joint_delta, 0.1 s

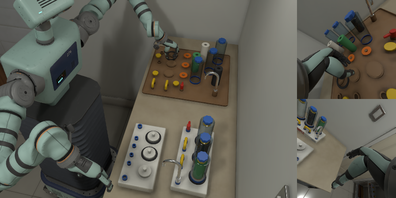R joints 39 74 10 110 114 -123 68, 471 -404 1127, 0 0 -100, 100 0 0, 81, tips 13 -10 103, 18 89 104, 3 90 105. L joints 49 107 -67 124 62 -61 109, 415 460 914, 0 0 -100, -84 -55 0, 21, tips 13 -22 105, 18 -56 107, 4 -56 105. Torso joints 242. Base. Camera 764 -700 1906, -26 62 -74, 93 38 0

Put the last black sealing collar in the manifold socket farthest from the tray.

L459521478452456580495533t500518500i500481498m500481500 B500500500
